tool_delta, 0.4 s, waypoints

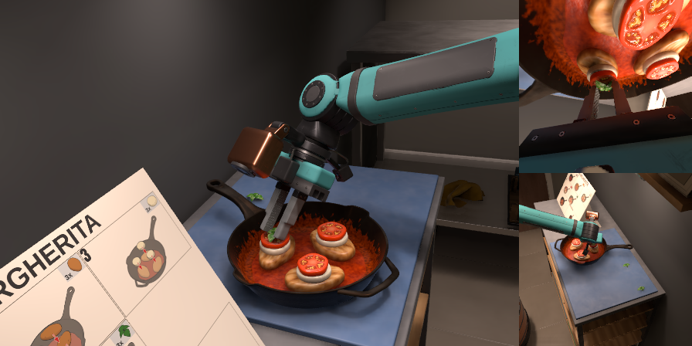R -12 444 693, -48 79 -39, 63 0 -78, 24. Camera 518, -4 44 90, 100 8 0

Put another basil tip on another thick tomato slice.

R496489486501500501518
